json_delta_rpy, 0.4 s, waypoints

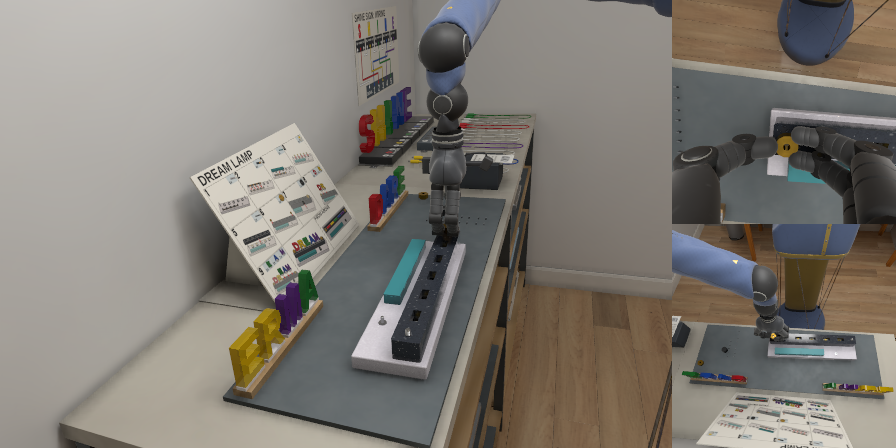R 566 -168 936, 0 0 -100, -5 100 0, 13, tips 0 -19 158, 15 17 160, -15 17 160. Base. Camera 372 836 1392, 37 -84 -39, -92 -37 -9

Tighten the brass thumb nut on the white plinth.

{"arm": {"position": {"x": -1.3, "y": 0.5, "z": 0.8}, "rotation": {"roll": -0.5, "pitch": 0.0, "yaw": -44.1}, "grip": 0.00, "thumb": {"thumb_x": 0.0, "thumb_y": 7.6, "thumb_z": -4.0}, "index": {"index_x": 0.0, "index_y": -7.5, "index_z": -3.6}, "middle": {"middle_x": 0.0, "middle_y": -6.6, "middle_z": -3.2}}, "base": {"forward": 0.1, "left": 0.1, "turn_left": 0.0}}
